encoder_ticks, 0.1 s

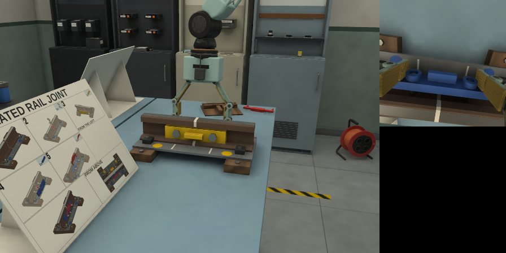R joints 7 52 91 11 38 74, 880 -67 62, 0 11 -99, -100 0 0, 150. Torso joints 157. Camera 631 1007 470, 24 -91 -34, -97 -26 0
2129,2639,3088,2169,2479,2893,150,157

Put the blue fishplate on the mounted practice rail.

2127,2638,3088,2177,2484,2889,136,157
